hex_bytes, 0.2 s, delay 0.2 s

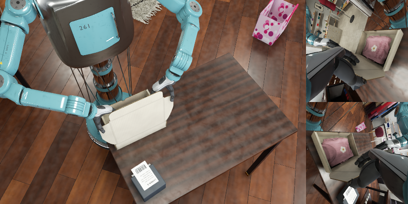R -215 1094 543, 17 93 -34, 68 14 72, 54, tips 14 12 124, 21 81 126, 5 82 125. L 24 1094 666, 17 93 -34, 98 -13 14, 54, tips 14 -12 124, 21 -81 126, 5 -81 125. Base. Camera 1334, -2 86 52, 100 2 0

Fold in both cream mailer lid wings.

81581E7EF80A7FA8D86CA80D7F97FE8008008007ED8118008147D97E57FC80C70A6BB8008008008017F18007F07EC801800800800
